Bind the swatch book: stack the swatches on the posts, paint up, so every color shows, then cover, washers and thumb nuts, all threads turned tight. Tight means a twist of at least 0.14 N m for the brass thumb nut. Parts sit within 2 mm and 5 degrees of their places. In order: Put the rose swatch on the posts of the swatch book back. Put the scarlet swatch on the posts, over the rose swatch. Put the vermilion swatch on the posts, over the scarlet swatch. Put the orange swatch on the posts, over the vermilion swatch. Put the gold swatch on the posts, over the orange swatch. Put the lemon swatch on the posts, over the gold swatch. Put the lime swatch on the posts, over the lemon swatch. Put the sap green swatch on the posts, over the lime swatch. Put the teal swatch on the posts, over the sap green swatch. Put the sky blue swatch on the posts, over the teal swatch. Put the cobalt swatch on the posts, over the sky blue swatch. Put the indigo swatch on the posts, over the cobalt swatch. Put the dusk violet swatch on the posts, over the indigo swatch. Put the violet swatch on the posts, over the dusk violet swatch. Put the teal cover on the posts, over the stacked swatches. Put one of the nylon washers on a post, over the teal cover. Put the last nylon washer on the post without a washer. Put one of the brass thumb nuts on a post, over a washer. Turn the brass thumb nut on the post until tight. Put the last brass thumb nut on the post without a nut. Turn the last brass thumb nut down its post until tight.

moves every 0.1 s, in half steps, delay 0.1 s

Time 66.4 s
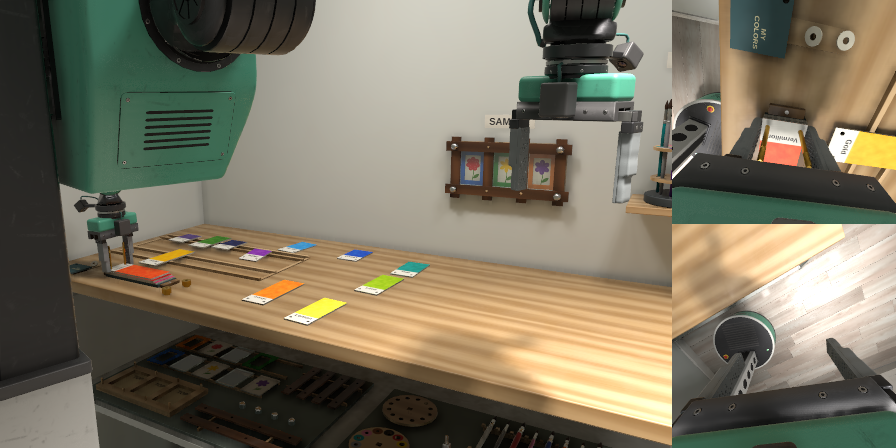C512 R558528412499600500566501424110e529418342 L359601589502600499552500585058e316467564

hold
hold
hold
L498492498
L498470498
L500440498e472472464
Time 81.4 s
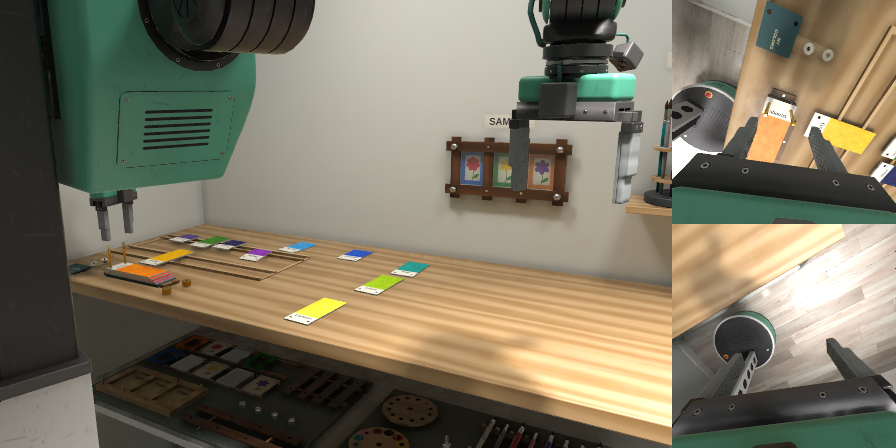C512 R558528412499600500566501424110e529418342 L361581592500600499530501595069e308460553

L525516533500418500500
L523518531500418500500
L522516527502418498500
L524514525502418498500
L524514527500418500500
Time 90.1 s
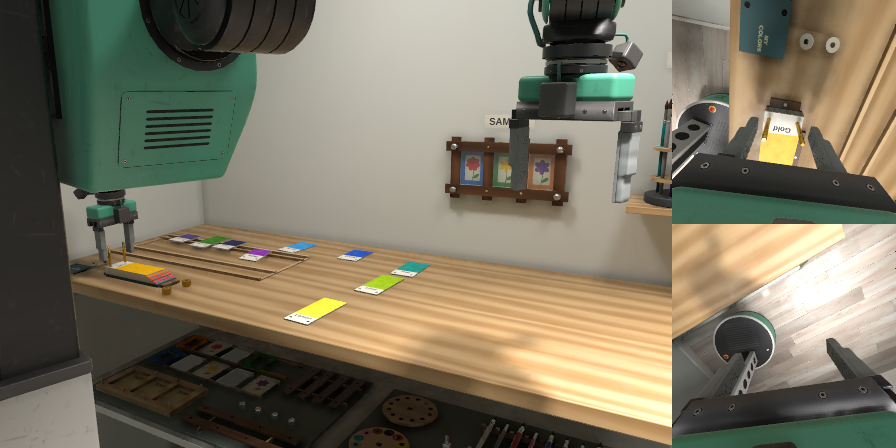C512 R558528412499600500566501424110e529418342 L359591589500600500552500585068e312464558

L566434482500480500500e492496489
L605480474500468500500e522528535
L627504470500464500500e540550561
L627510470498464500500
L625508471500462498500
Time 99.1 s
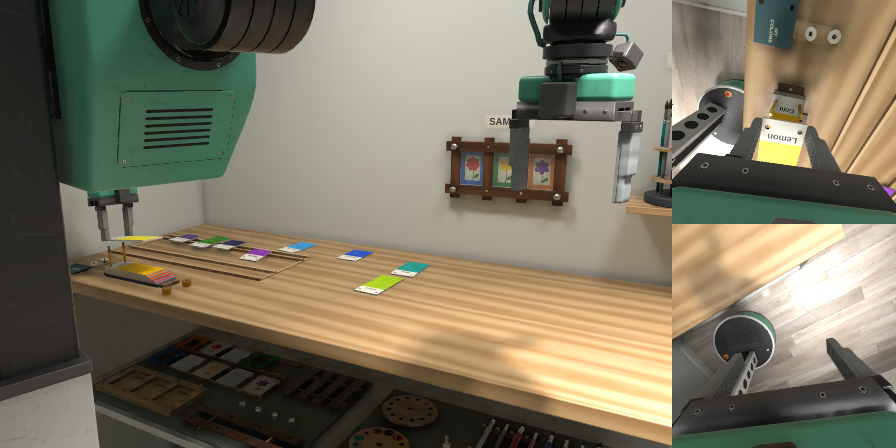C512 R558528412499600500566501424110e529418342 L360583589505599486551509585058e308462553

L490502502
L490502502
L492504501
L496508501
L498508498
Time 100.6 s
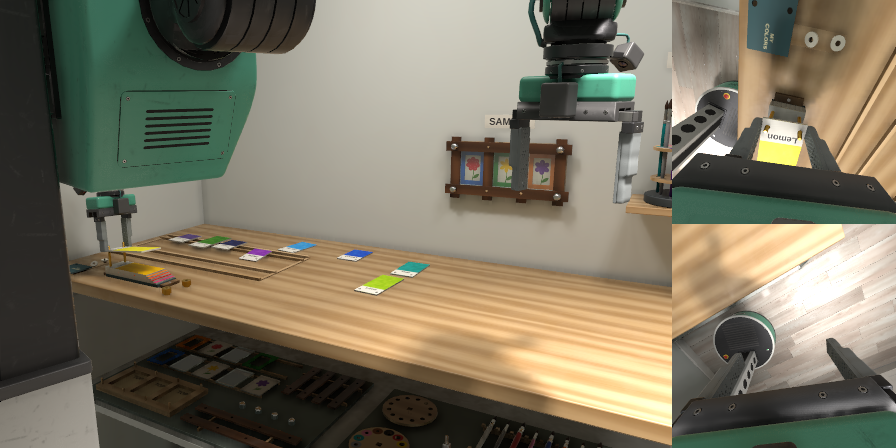C512 R558528412499600500566501424110e529418342 L359590590505599486551509585058e310465557

hold
hold
hold
L498520498513498506500
L498540498524500508500
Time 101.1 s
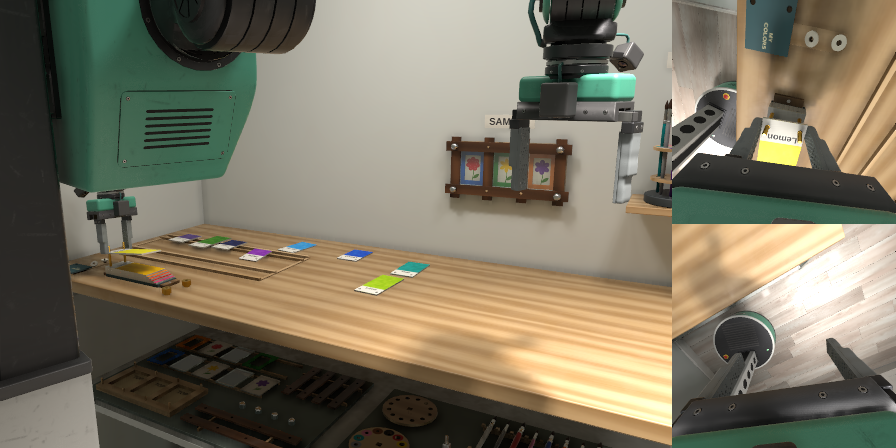C512 R558528412499600500566501424110e529418342 L359591590505599487551509585058e311465558

L500538498519500507500
L502524498509500503500
L500510498
hold
hold
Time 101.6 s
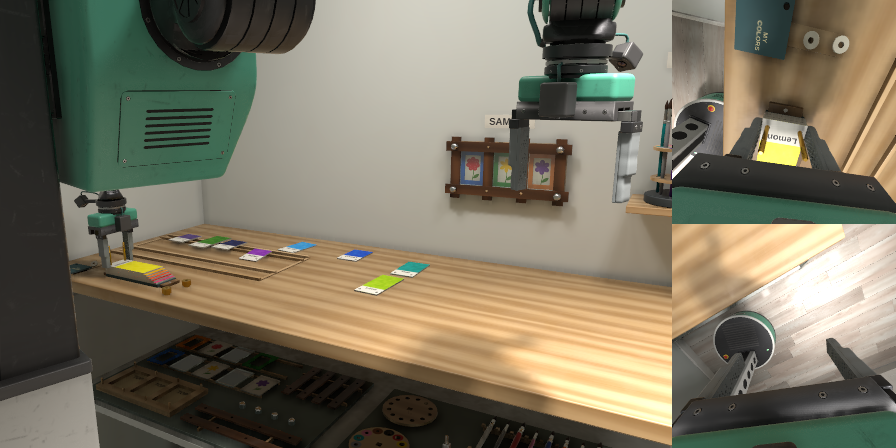C512 R558528412499600500566501424110e529418342 L359599590500600499551501586058e314467561

hold
L500498498500500500510
hold
hold
hold
L500494498
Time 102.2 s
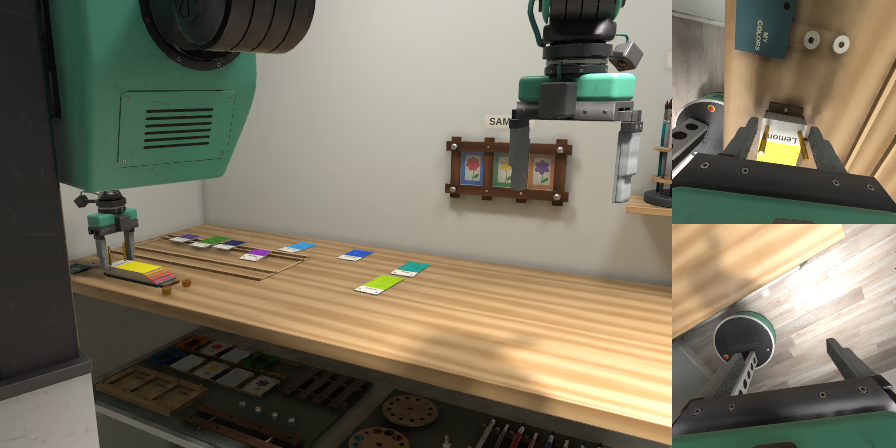C512 R558528412499600500566501424110e529418342 L359599590500600499551501586068e314467561

L500472498
L502446498e474478466
L509418495502496500500e466470451
L527406490502492500500e468472450
L566438480500482500500
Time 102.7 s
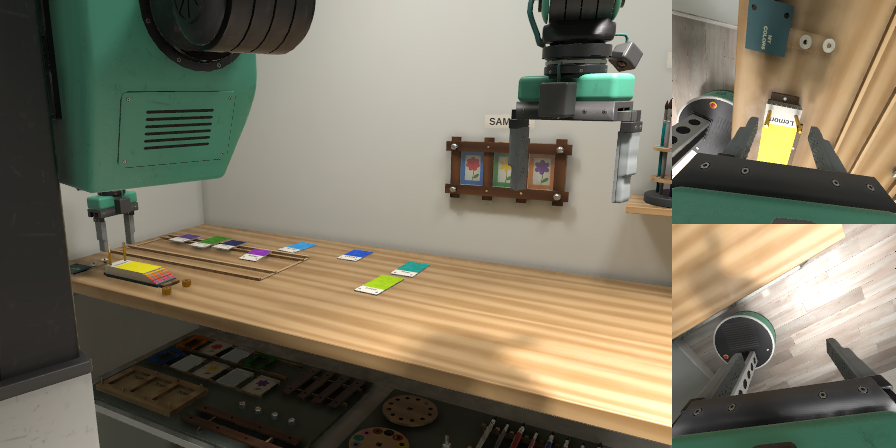C512 R558528412499600500566501424110e529418342 L360585589501600500549500587068e309463555

L603482472498472500500
L621504471498466500500
L623508471500466498500
L621508469500466498500
L618508468500466500500
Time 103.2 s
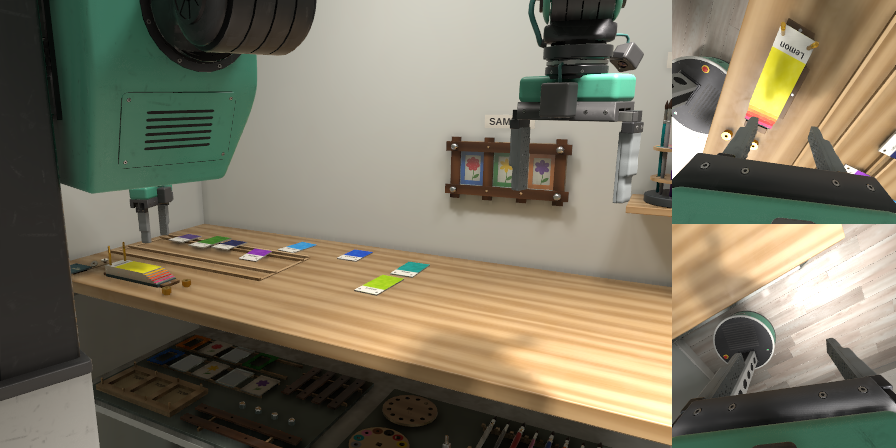C512 R559528412499600500566501424110e529418342 L389581582501600500524500597068e315469563

L618508466500466500500
L621508469500464498500
L621508469500464498500e597552564
L621508469500466500500
L619506470500466500500
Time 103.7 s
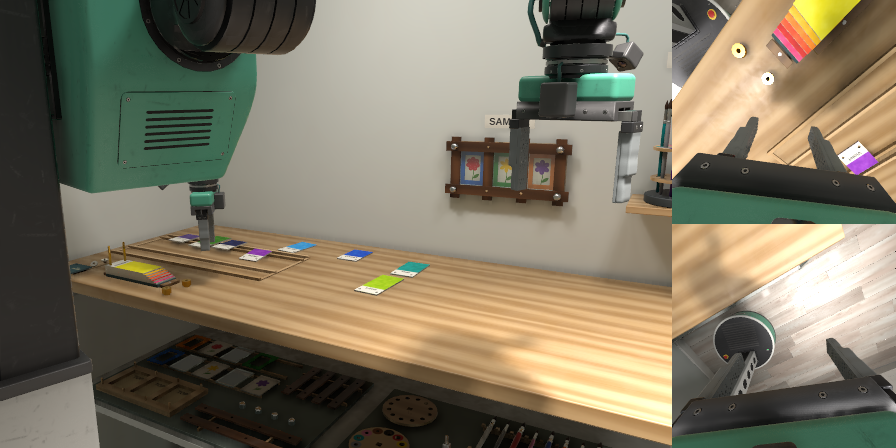C512 R558528412499600500566501424110e529418342 L421584573500600500491500600068e337484580

L618508468498466498500
L618506468500466498500
L618506468500466500500e622542528
L618508468500466500500
L619506470500466498500
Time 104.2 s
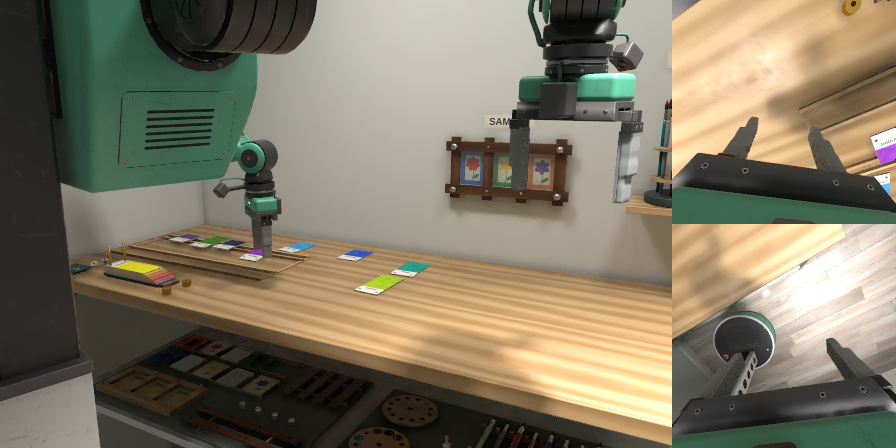C512 R558528412499600500566501424110e529418342 L454586564500600500460500592068e368497591

L618508468500466498500
L617508470500466500500
L617506470500466500500
L617506470500466498500e616528476
L615506470500468498500e611522471
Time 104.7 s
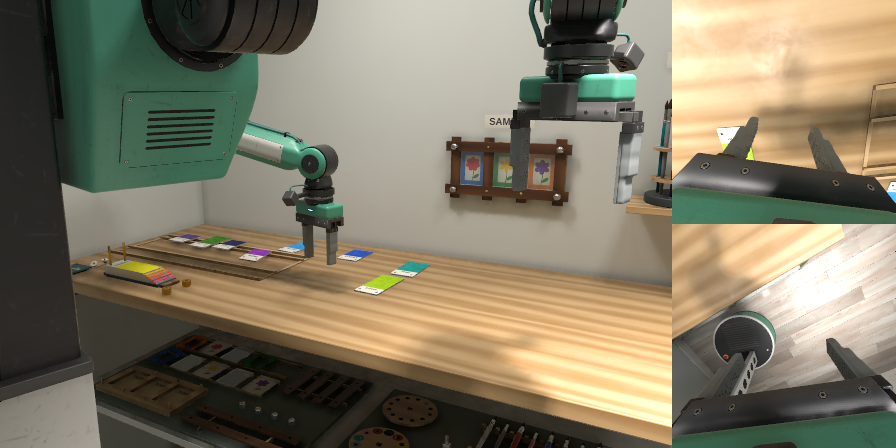C512 R559528412499600500566501424110e529418342 L487589555499600500433500574068e400508589

L605506474502470498500e604522466
L582504479502476498500e578518470
L554502486500484498500e553512476
L525500494500492498500
hold
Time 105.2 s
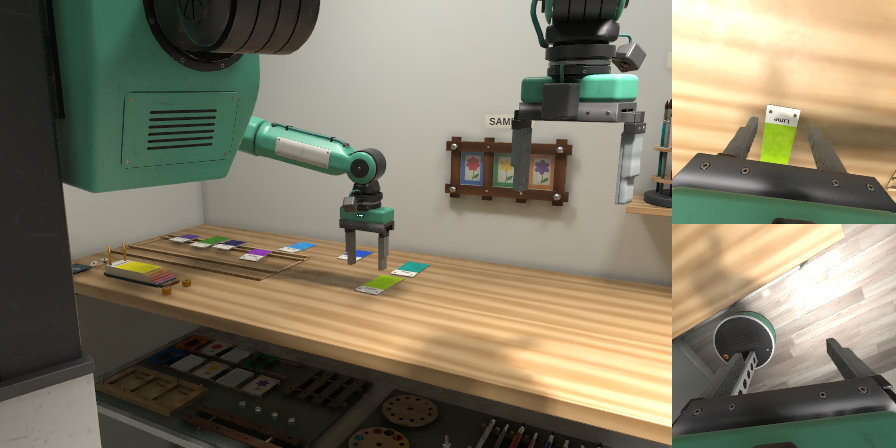C512 R559528412499600500566501424110e529418342 L510591549500600500418500557068e424513581

L496498501
L496498501500500500500
L498502500
L498520500
L496540501
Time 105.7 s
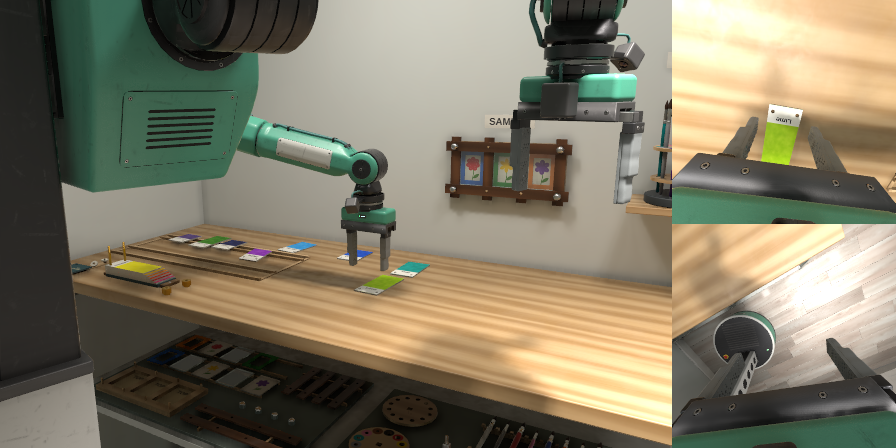C512 R559528412499600500566501424110e529418342 L510591549500600500418500557068e425514580

L496554503
L496556503
L496540501
L496522499
L498508500
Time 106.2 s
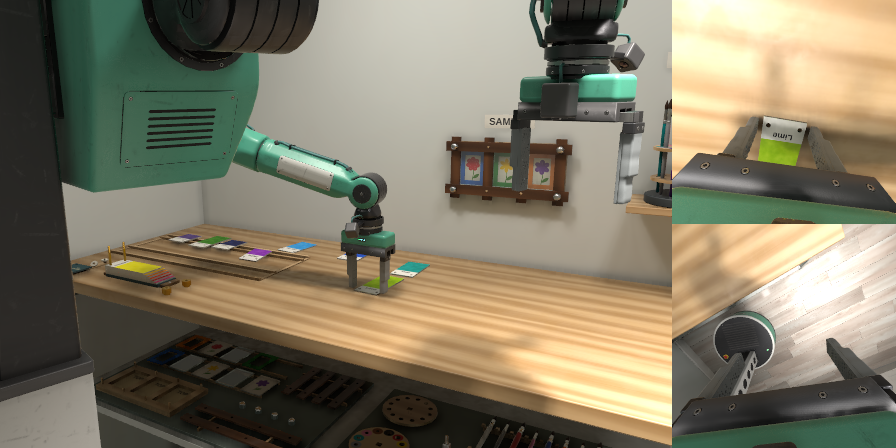C512 R559528412499600500566501424110e529418342 L510604550500600500418500557068e425520577

L498502500
hold
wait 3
L496498501
L494498503
hold
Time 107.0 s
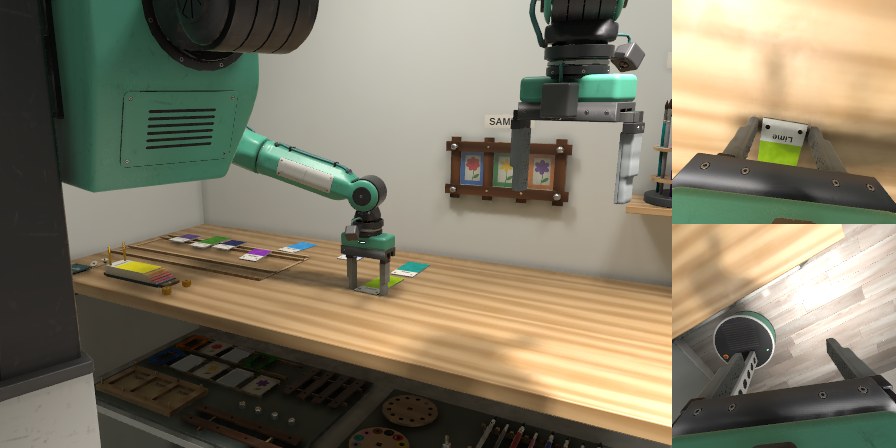C512 R559528412499600500566501424110e529418342 L510605550500600500418500557068e425520576

hold
hold
L498498498500500500483
hold
hold
hold
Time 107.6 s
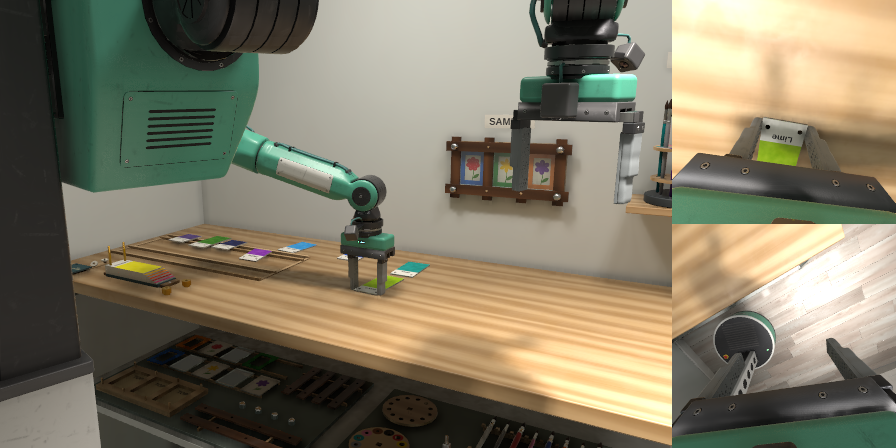C512 R559528412499600500566501424110e529418342 L510605550500600500418500557058e425520576

L496484501
L496458501e500476514
L475438506500508498490
L437434514498518498500
L402448523498526500500
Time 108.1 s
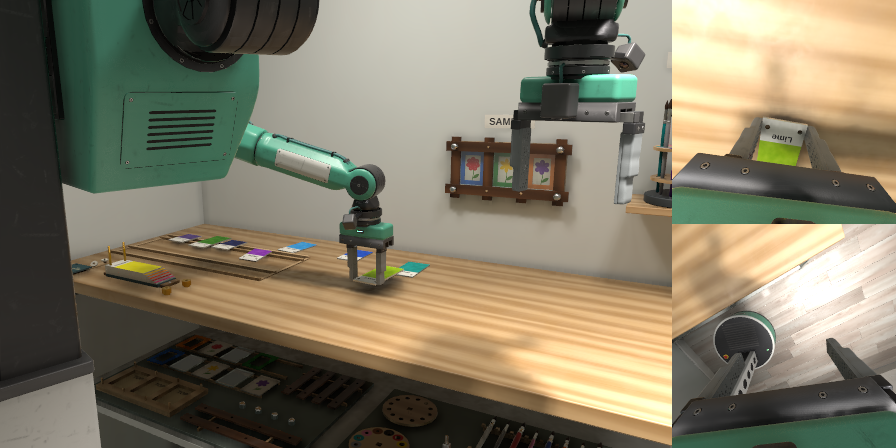C512 R559528412499600500566501424110e529418342 L508597550500600500419500559058e423516580

L383470528498532500500
L375484529496536499500e386466532
L373490530496536499500e382462524
L375490529498536498500e383464514
L375490527498536498500e382462506
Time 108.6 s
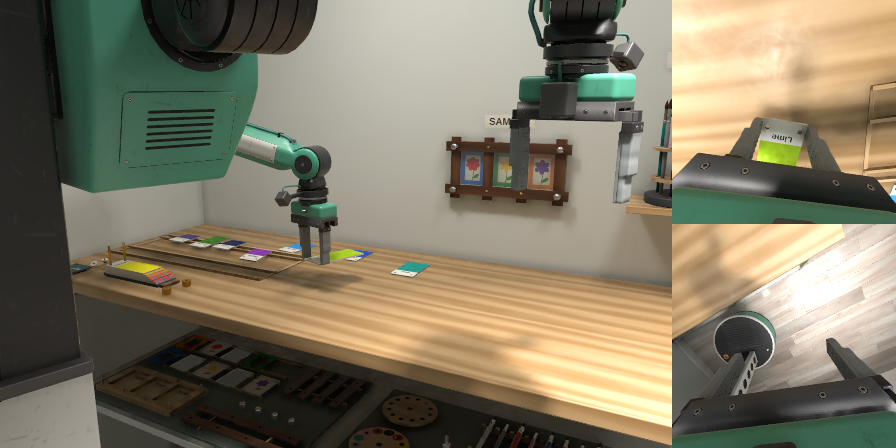C512 R558528412499600500566501424110e529418342 L478589558502600497440503580058e393506590

L373490528498536498500
L375488529498536498500
L375490529498536498500
L375490529498536498500
L377490529500536498500
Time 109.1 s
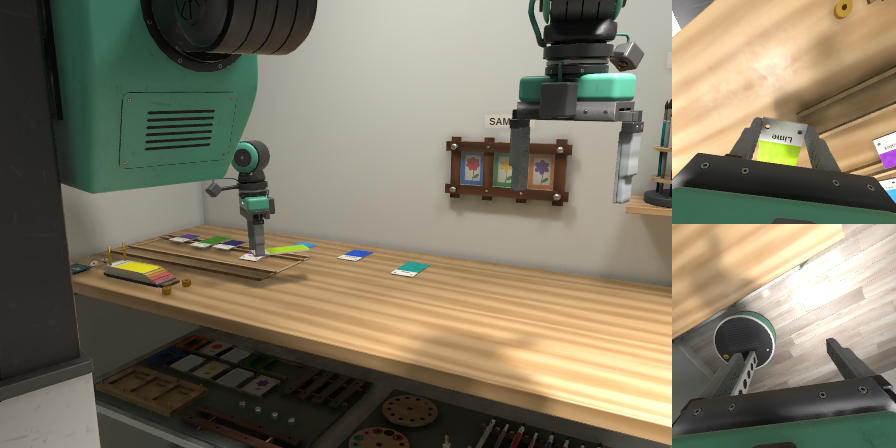C512 R558528412499600500566501424110e529418342 L444586567503600494471506596058e359495589

L377488527500536498500
L375488527498536498500
L375488527497536496500
L377490529499536496500
L377488529499536496500
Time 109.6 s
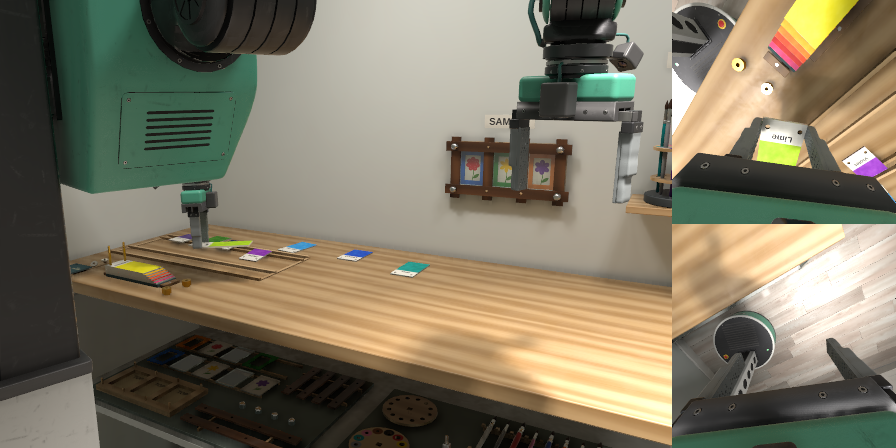C512 R558528412499600500566501424110e529418342 L411583575503600491505509599058e330480576

L375488529499536496500
L377488527499536496500e439452435
L377488527499536496500
L383488526499534496500
L398498522500528498500
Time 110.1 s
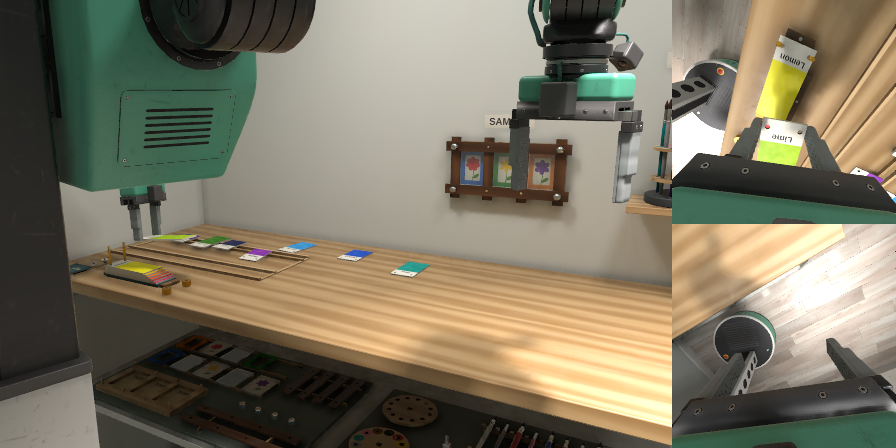C512 R558528412499600500566501424110e529418342 L377580584505599489538509592058e311466558

L427508515500518498500
L459512508500510500500
L484506502
L496500499
hold
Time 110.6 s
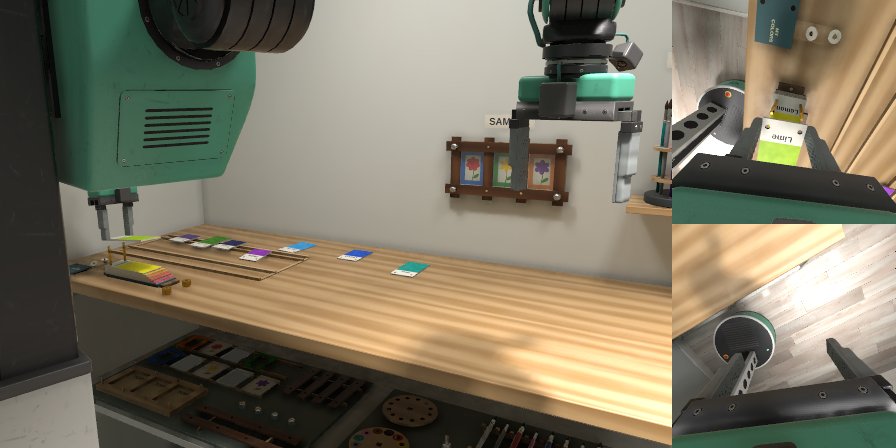C512 R558528412499600500566501424110e530418342 L361582588504599487551509585058e308462553

hold
L500498498
hold
L504500497
hold
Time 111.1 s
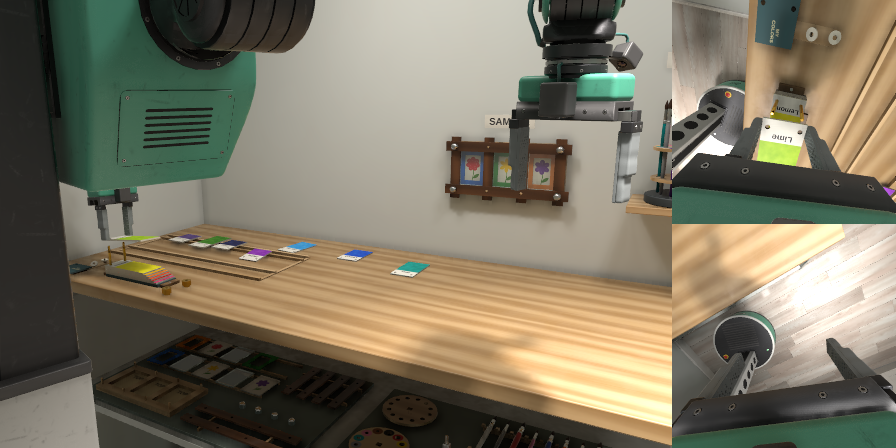C512 R558528412499600500566501424110e529418342 L361582588504599487551509585058e308462553

hold
hold
L496498499
L494502503
L492504503
L490502504
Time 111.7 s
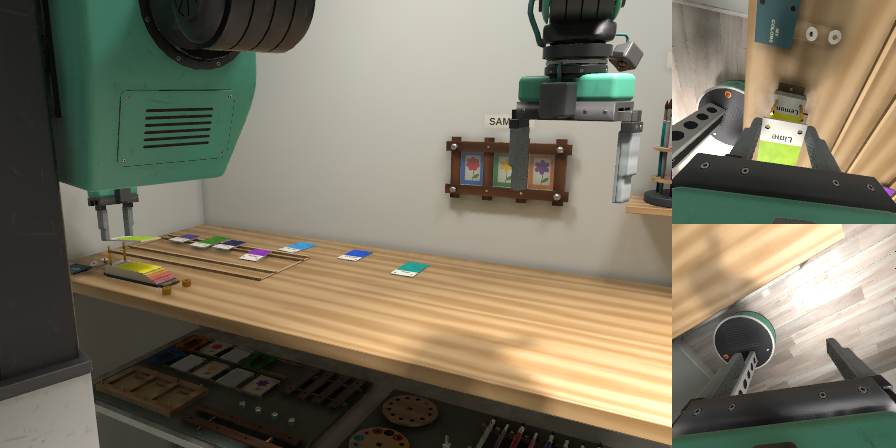C512 R558528412499600500566501424110e529418342 L361582588504599487551509585058e308462553

L490502504
L492504503
L494506501
L496506501
L498508498
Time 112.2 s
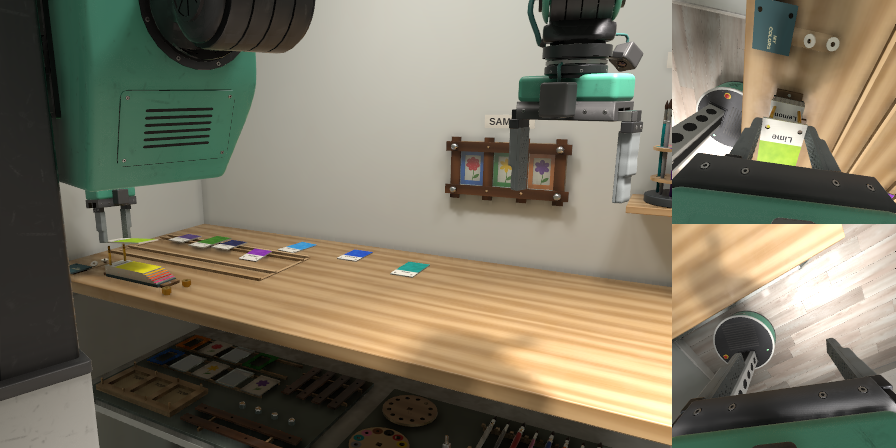C512 R558528412499600500566501424110e529418342 L359584590504599487551509585058e308462554

L500508498
L500508498
L500510498
L498510498
L498510500
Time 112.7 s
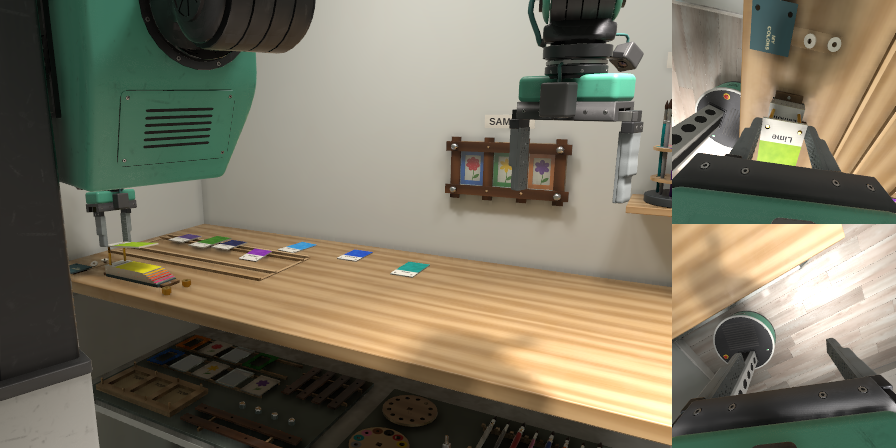C512 R558528412499600500566501424110e529418342 L359587590504599487551509585058e309463556

L498510500
L498510500500500500500
L498510500
L498510500
L498508500
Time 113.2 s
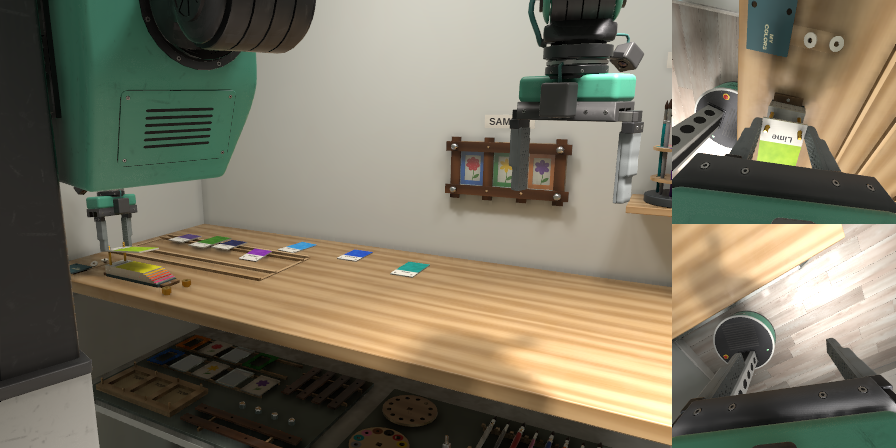C512 R558528412499600500566501424110e529418342 L359590590505599487551509585058e311464557

hold
hold
hold
L496518499513500506500e503508504
L498536498524500508500
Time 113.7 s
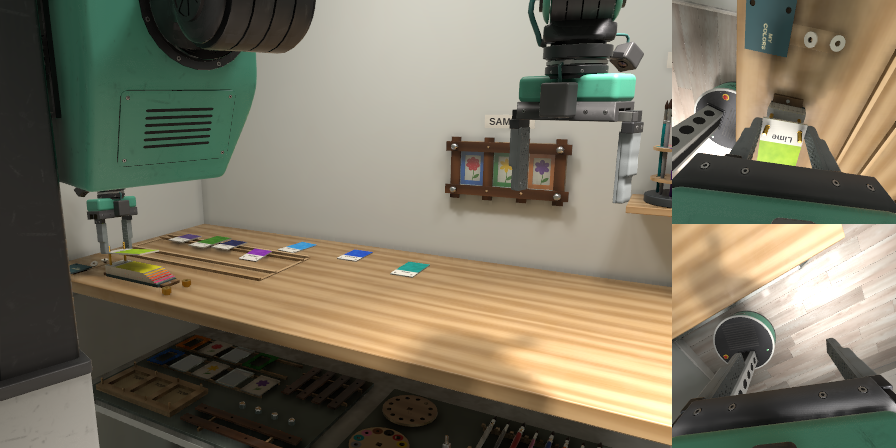C512 R558528412499600500566501424110e529418342 L359591590504599488551508585058e311465558

L500534498519500505500
L501520496509500503500
L501508496
hold
hold
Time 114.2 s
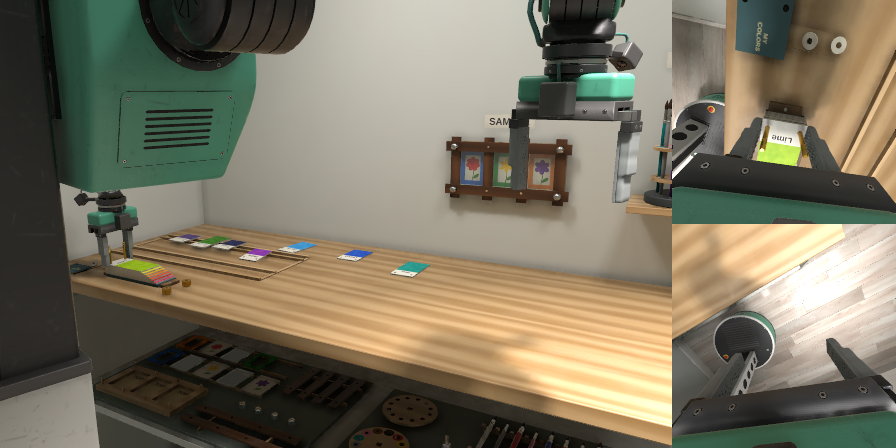C512 R558528412499600500566501424110e529418342 L359598590500600499551500586058e313467561

L500498498500500500510
hold
hold
hold
L500486498
L498464498
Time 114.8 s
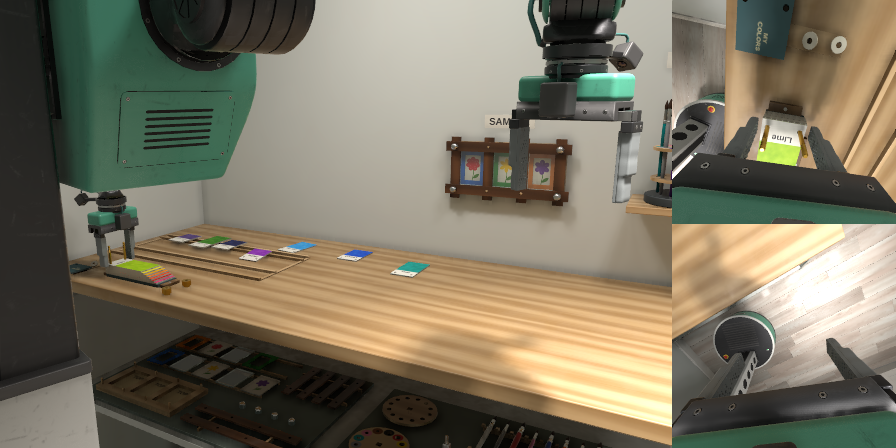C512 R558528412499600500566501424110e529418342 L359598590500600499551501586068e313467561

L500436502500496500500
L505414509500488500500
L522424535500472500500e482492474
L543466568500448500500
L557500592500432498500
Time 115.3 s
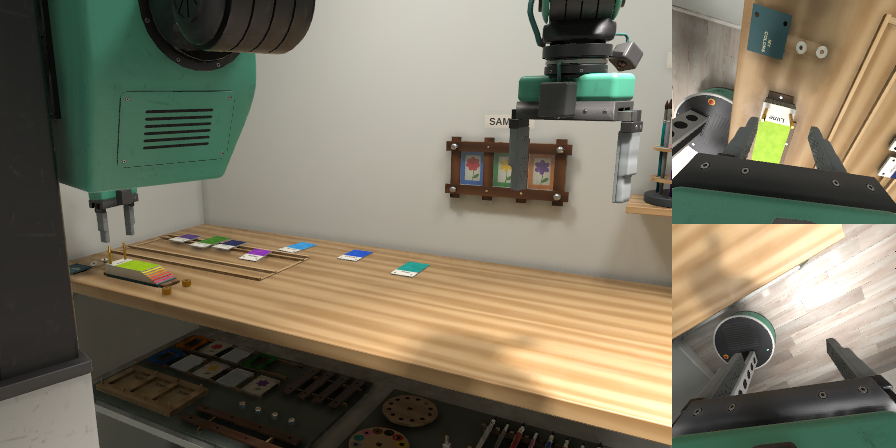C512 R558528412499600500566501424110e529418342 L361581593500600500542500591068e308462553

L560514600500426498500
L560516598500426500500
L559514594500426500500
L557512594502426500500
L557512594502426500500
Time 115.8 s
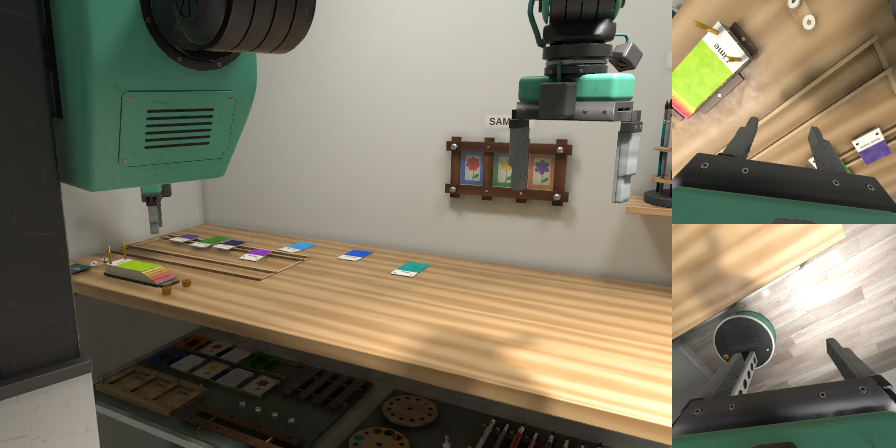C512 R558528412499600500566501424110e529418342 L377584620500600499475501597068e321474570

L557512592502428500500
L554512589502432500500
L544510574500442500500
L533506554502456500500e558520532
L519502529502474500500e535506517
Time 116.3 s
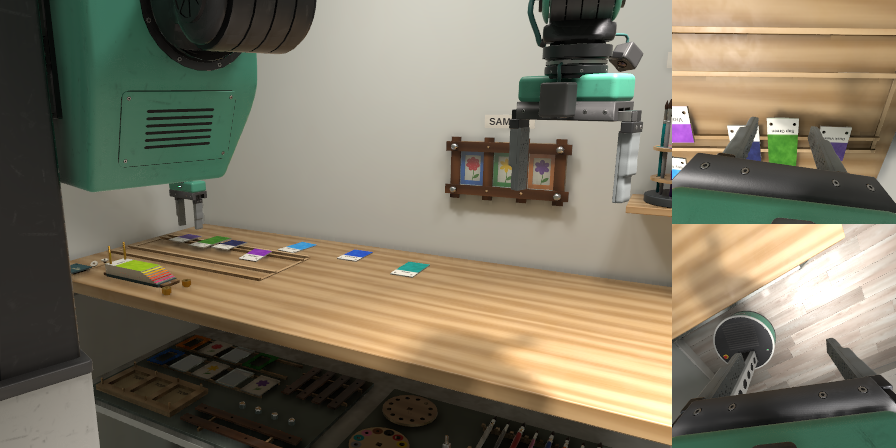C512 R558528412499600500566501424110e529418342 L393588644500600499422501562068e341485583

L506496511e515506508
hold
hold
hold
L499522496
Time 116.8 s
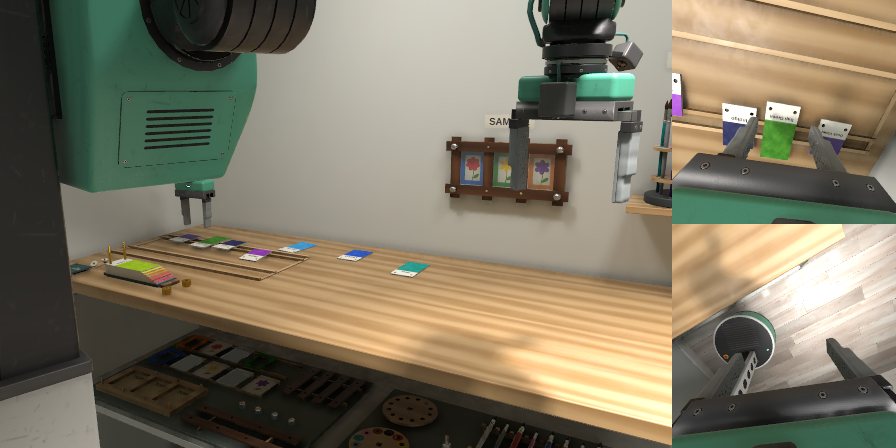C512 R558528412499600500566501424110e529418342 L395589648500600500415500553068e345486585

L499544494
L497556494
L497554496
L499540496
L497522496
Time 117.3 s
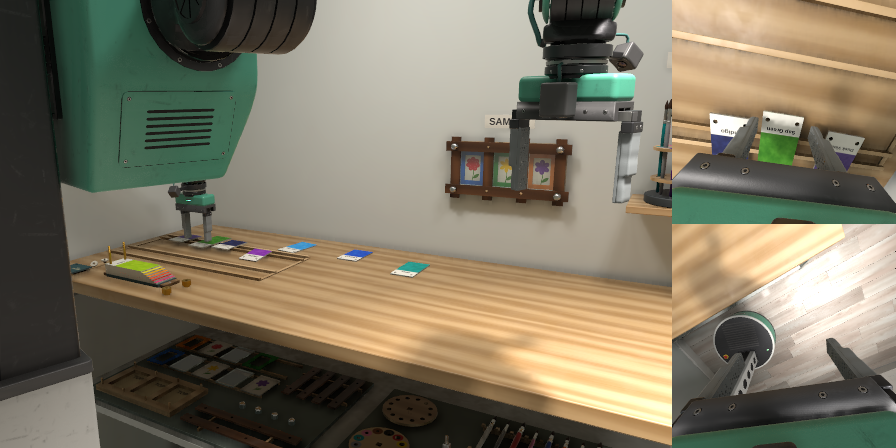C512 R558528412499600500566501424110e529418342 L395600647500600500415500553068e349491586

L500508498
hold
hold
hold
L498496498500498500500
L498498498500498500483
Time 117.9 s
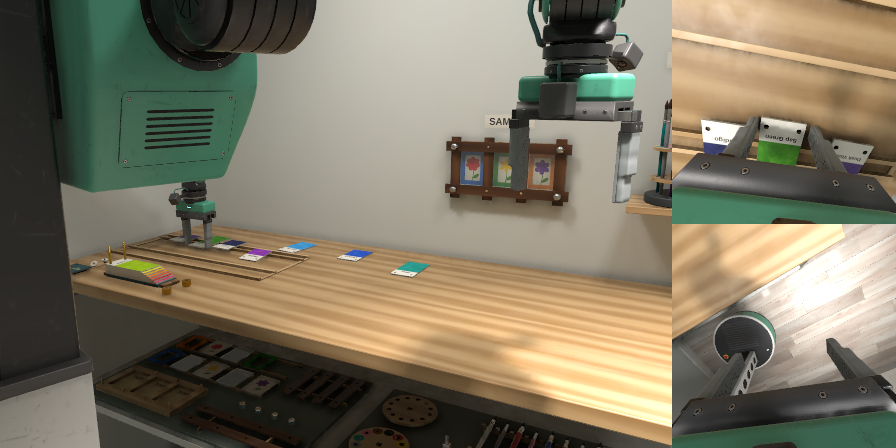C512 R558528412499600500566501424110e529418342 L395603647500600500415500553068e351493586

hold
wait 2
L500494498
L500472498500500500490
L499446496500502500500
L494418485500510500500
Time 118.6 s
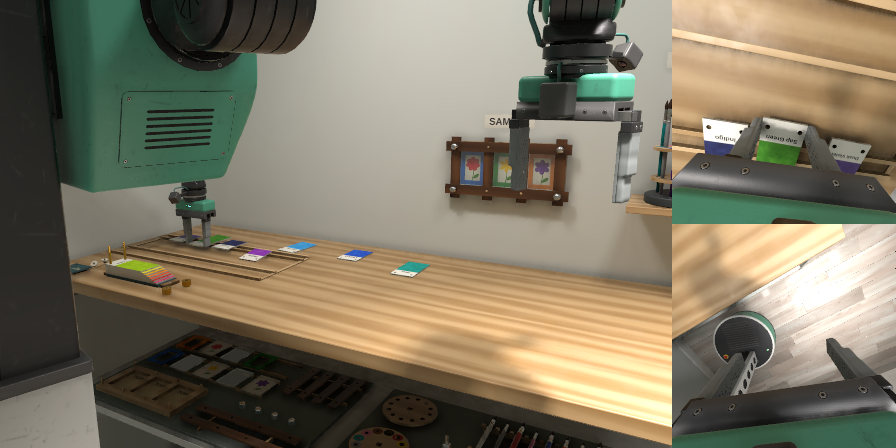C512 R558528412499600500566501424110e529418342 L395601647500600500415500552058e350492586

L483404470500520498500
L467422440498542498500
L455452416494564499500
L449476403493574497500
L446490399493576495500
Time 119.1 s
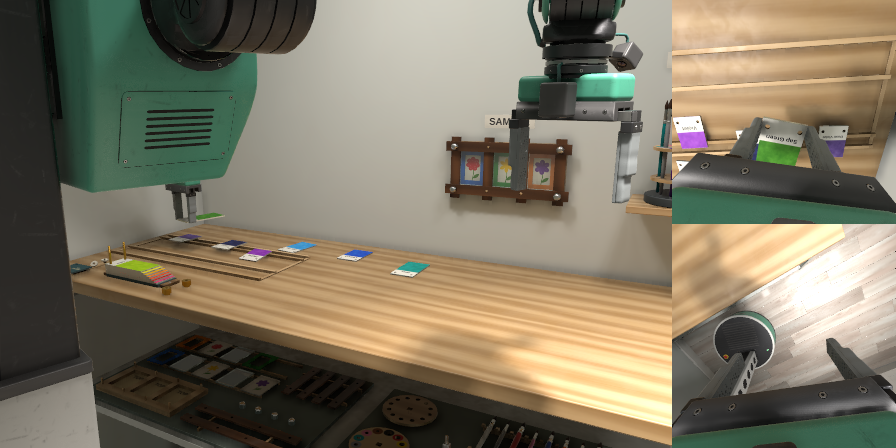C512 R558528412499600500566501424110e529418342 L388582636501600498435502576058e332480578

L446496399495576495500
L446498399495576495500e443466448
L446496399495576493500e447470445
L446496401495576491500
L447496403496574490500
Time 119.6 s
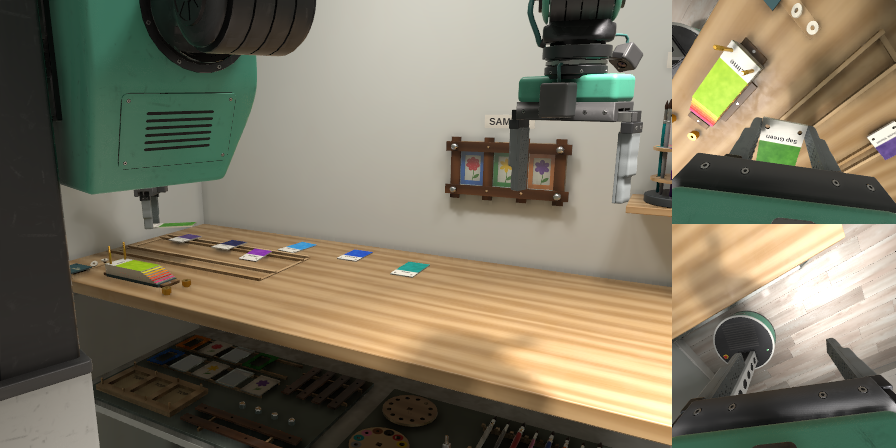C512 R558528412499600500566501424110e529418342 L373580609503600492502508600058e316470564

L451498408497568492500
L463504431497548494500
L475514453497526496500
L488512478500512498500
L495504493
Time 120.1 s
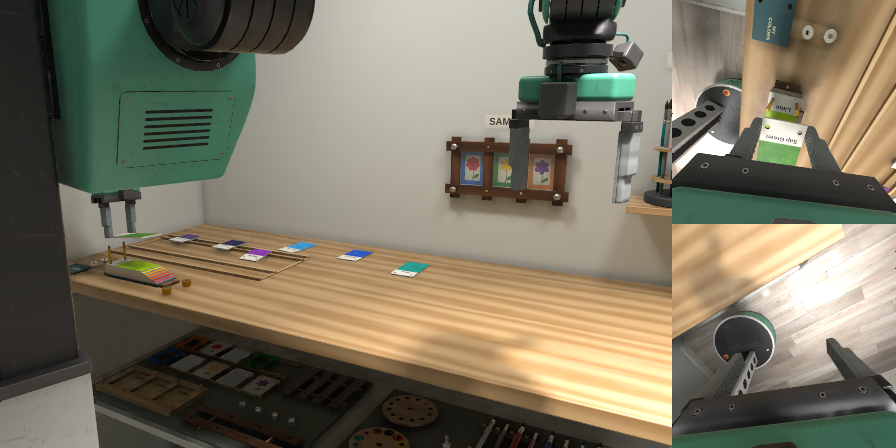C512 R558528412499600500566501424110e529418342 L362581589505599487551509586058e308462553

hold
hold
hold
hold
L498500500500498500500
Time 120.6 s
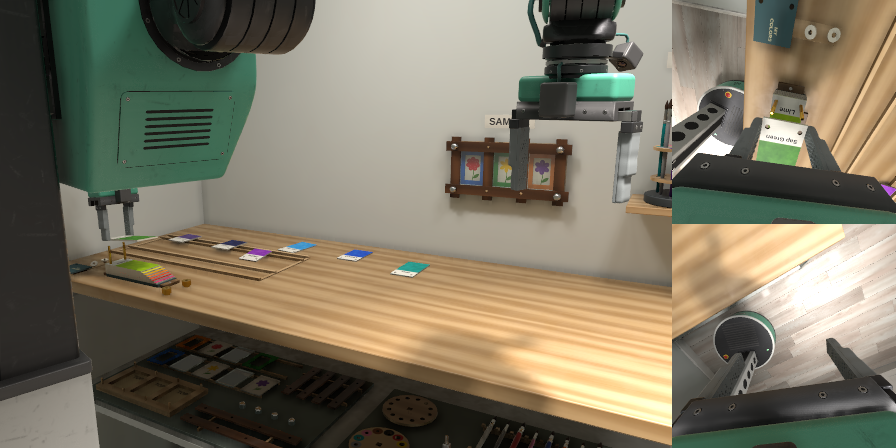C512 R558528412499600500566501424110e529418342 L361582588504599487552509585058e308462553

L494504501500494500500
L492504501500494500500
L492504503500496500500
L492504503
L492504503
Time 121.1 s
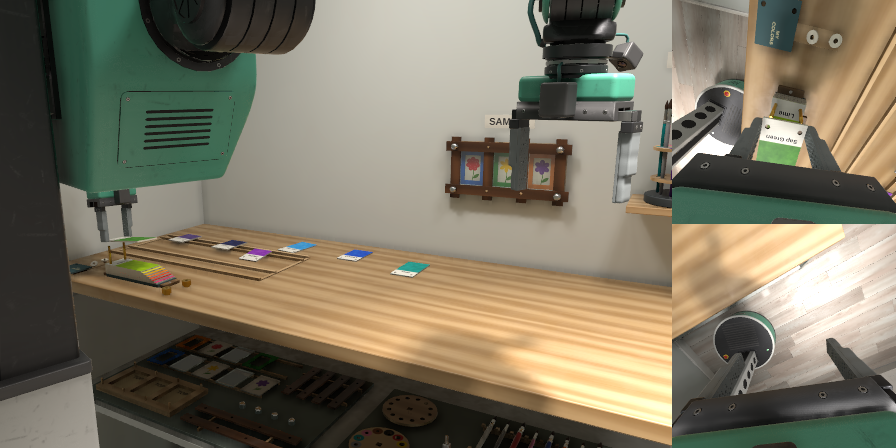C512 R558528412499600500566501424110e529418342 L360583589505599487549509587058e308462553

L494504501
L498506500
L498508498
L498510498
L500508498
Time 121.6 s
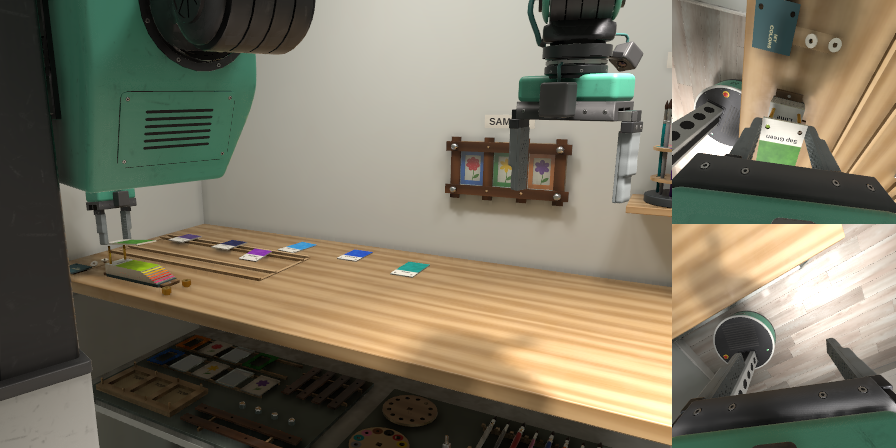C512 R558528412499600500566501424110e529418342 L359585590505599487549509587058e309463554

L500510498
L500510500
L500508500
L498508500
L498508498
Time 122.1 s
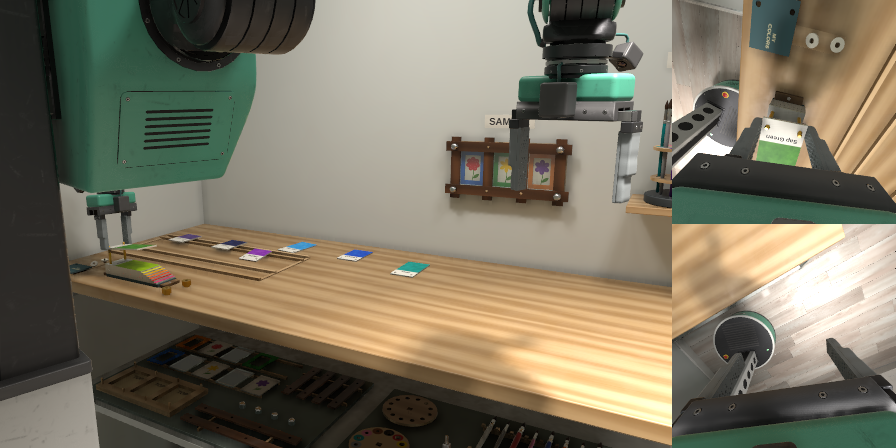C512 R558528412499600500566501424110e529418342 L359588590505599487549509587058e310464556

L498508498
L498510498
L498510498
hold
hold
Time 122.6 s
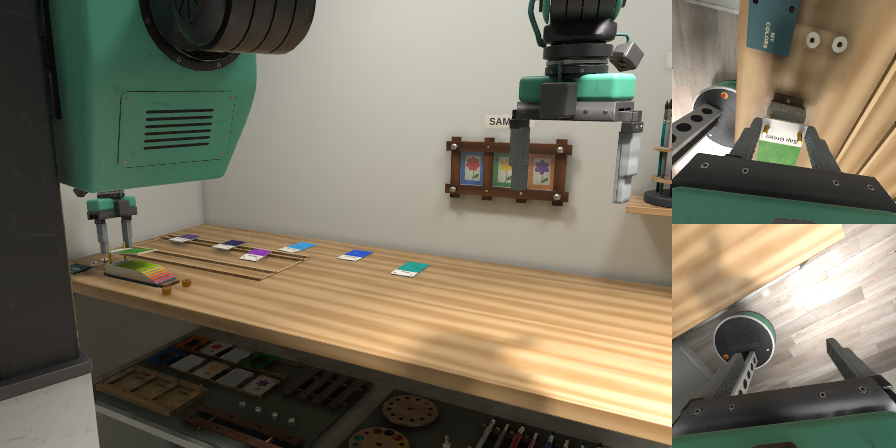C512 R558528412499600500566501424110e529418342 L359591590505599487549509587058e311465558

hold
L498514498513500506500e503506504
L498530498524500510500e503510506
L500528498519500507500e508510511
L502518498509500503500
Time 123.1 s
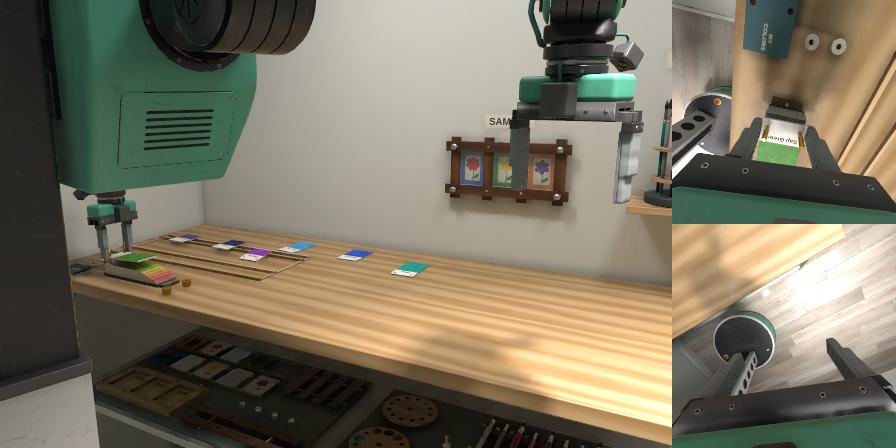C512 R558528412499600500566501424110e529418342 L359594590501600496549503587058e311466558

L502508498
hold
hold
L500500498502500498510
hold
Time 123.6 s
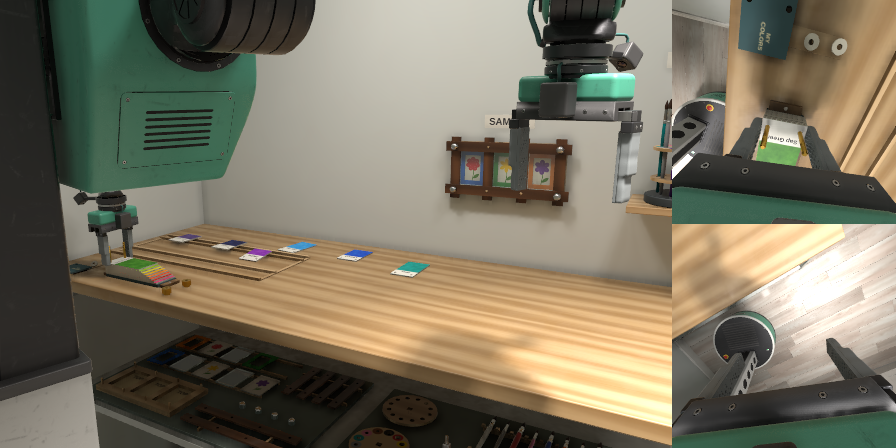C512 R558528412499600500566501424110e529418342 L359597590500600500549500587058e312467560

L499500496500500500500
hold
L500484498
L498458498
L508432499500498500500
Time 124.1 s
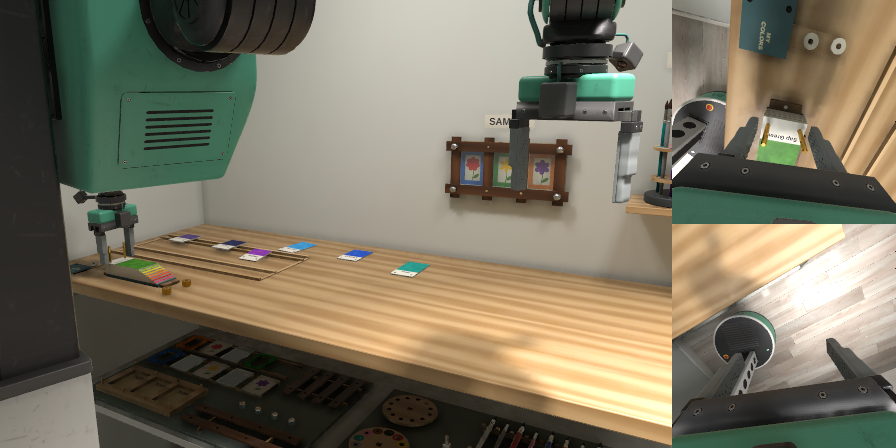C512 R558528412499600500566501424110e529418342 L359595590500600500549500587068e312467559

L528414496500492500500
L560428495500484500500
L598468493500476500500
L623498495500470498500
L627508497500468498500
